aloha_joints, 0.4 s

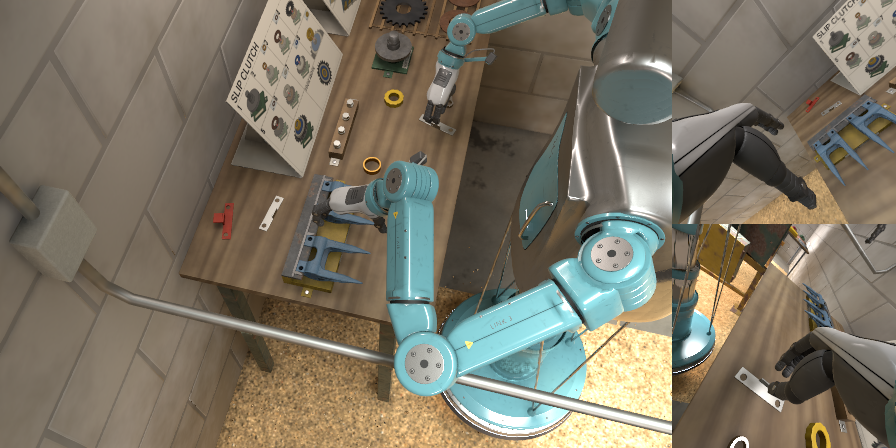R joints 12 63 -38 89 101 -50 -76, 349 -351 915, 0 0 -100, 33 94 0, 19, tips 15 30 125, 21 64 126, 4 64 126. L joints 67 38 -65 123 42 -97 70, 451 135 1170, 0 0 -100, -100 0 0, 96, tips 15 12 123, 21 -106 124, 4 -106 125. Torso joints 481. Base. Camera 284 709 2256, 16 -45 -88, -97 -24 -5
[1.167, 0.666, -1.133, 2.142, 0.725, -1.700, 1.226, 1.00, 0.015, 0.012, 0.123, 0.021, -0.106, 0.124, 0.004, -0.106, 0.125, 0.212, 1.094, -0.655, 1.546, 1.758, -0.875, -1.329, 0.20, 0.015, 0.030, 0.125, 0.021, 0.064, 0.126, 0.004, 0.064, 0.126, 0.481, 0.000, 0.000, 0.000]

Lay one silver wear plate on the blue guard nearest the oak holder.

[1.166, 0.666, -1.133, 2.143, 0.725, -1.700, 1.227, 1.00, 0.015, 0.012, 0.123, 0.021, -0.106, 0.124, 0.004, -0.106, 0.125, 0.224, 1.019, -0.669, 1.444, 1.746, -0.883, -1.391, 0.20, 0.016, 0.029, 0.125, 0.021, 0.064, 0.126, 0.004, 0.064, 0.126, 0.481, 0.000, 0.000, 0.000]
